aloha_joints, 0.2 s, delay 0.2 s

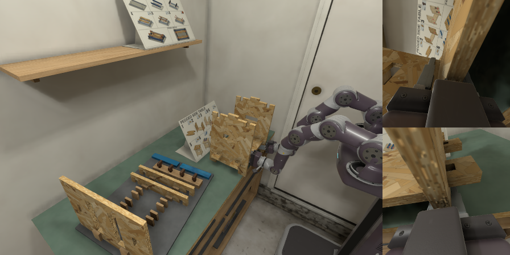R joints -8 69 66 38 9 -68 -1, 576 -152 833, 96 -1 -26, -1 -100 0, 22. L joints -21 85 35 52 20 -83 -89, 611 57 880, 100 -2 0, 0 -6 -100, 45. Torso joints 815. Base. Camera 267 1043 1678, 52 -68 -52, -80 -60 0
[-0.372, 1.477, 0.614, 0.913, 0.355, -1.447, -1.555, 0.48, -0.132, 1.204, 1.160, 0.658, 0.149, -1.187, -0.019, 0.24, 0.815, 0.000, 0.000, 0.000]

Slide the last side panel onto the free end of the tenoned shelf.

[-0.438, 1.413, 0.713, 1.056, 0.419, -1.613, -1.492, 0.59, -0.128, 1.213, 1.154, 0.653, 0.137, -1.183, -0.017, 0.13, 0.817, 0.000, 0.000, 0.000]
